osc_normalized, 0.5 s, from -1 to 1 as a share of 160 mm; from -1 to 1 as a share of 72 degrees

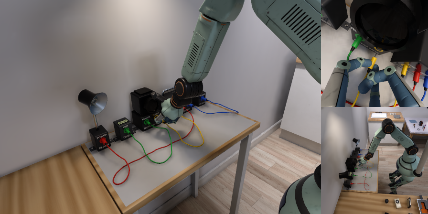R 571 57 49, 62 1 -78, 4 -100 2, 13, tips 0 -16 139, -18 -10 95, -5 5 143. Base. Camera -32 488 494, 73 -51 -46, -60 -80 -6

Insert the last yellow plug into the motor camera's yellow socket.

[0.082, 0.006, -0.002, 0.000, 0.011, -0.001, 1.00, 0.000, 0.000, 0.000, 0.000, 0.000, 0.000, 0.000, 0.000, 0.000, 0.000, 0.000, 0.000]
